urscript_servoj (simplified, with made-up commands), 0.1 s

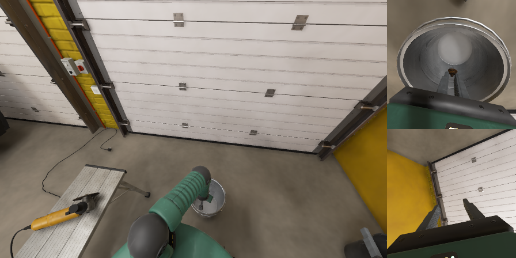R joints 15 59 -30 105 130 84 -149, 631 -383 755, 93 30 -21, -31 95 -1, 68. L joints 10 107 0 72 1 -20 0, 477 272 251, 35 7 -93, -19 98 0, 16. Torso joints 429. Base. Head 43 45. Camera 93 55 1419, 52 49 -70, 68 -73 0
right: servoj([0.2607, 1.0260, -0.5195, 1.8257, 2.2727, 1.4703, -2.5951])
right: rq_move(98)
left: servoj([0.1774, 1.8626, 0.0011, 1.2594, 0.0126, -0.3501, -0.0006])
left: rq_move(217)
set_torso([0.429])
set_base([0.000, 0.000, 0.0000])
set_head([0.7508, 0.7797])

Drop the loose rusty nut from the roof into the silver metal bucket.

left: servoj([0.1828, 1.8649, 0.0013, 1.2517, 0.0077, -0.3446, -0.0011])
left: rq_move(222)
set_head([0.7497, 0.7796])
